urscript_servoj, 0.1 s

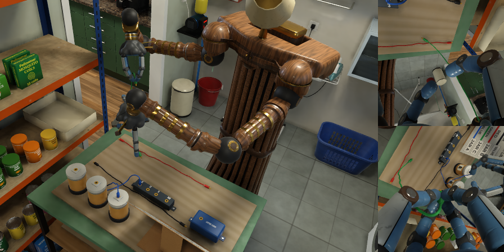R joints 72 78 -48 121 108 -105 45, 543 -339 518, 21 41 -88, 96 7 26, 7, tips 0 -15 178, 14 0 178, 0 12 179, -13 0 180. L joints 7 79 -63 77 93 -94 -135, 683 -191 387, -19 -43 -88, 92 -40 0, 28, tips 0 24 163, 146 0 157, 0 -24 163, -144 0 159. Torso joints 440. Base. Camera 1339 731 1364, -58 -50 -65, -71 69 11
servoj([1.2562, 1.3547, -0.8386, 2.1131, 1.8885, -1.8284, 0.7819]) # right
rq_move(245) # right
set_thumb([0.000, -0.015, 0.178]) # right
set_index([0.014, 0.000, 0.178]) # right
set_middle([0.000, 0.012, 0.179]) # right
set_ring([-0.013, 0.000, 0.180]) # right
servoj([0.1296, 1.3778, -1.1013, 1.3496, 1.6280, -1.6345, -2.3588]) # left
rq_move(219) # left
set_thumb([0.000, 0.024, 0.163]) # left
set_index([0.146, 0.000, 0.157]) # left
set_middle([0.000, -0.024, 0.163]) # left
set_ring([-0.144, 0.000, 0.159]) # left
set_torso([0.440])
set_base([0.000, 0.000, 0.0000])

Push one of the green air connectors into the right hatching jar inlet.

servoj([1.2653, 1.3787, -0.8484, 2.1093, 1.8947, -1.8206, 0.7837]) # right
rq_move(255) # right
set_thumb([0.000, 0.004, 0.167]) # right
set_index([-0.012, 0.000, 0.161]) # right
set_middle([0.000, -0.016, 0.160]) # right
set_ring([0.017, 0.000, 0.159]) # right
servoj([0.1289, 1.3769, -1.1022, 1.3486, 1.6271, -1.6336, -2.3598]) # left
set_index([0.146, 0.000, 0.158]) # left
set_ring([-0.147, 0.000, 0.156]) # left
set_base([0.000, 0.000, 0.0002])
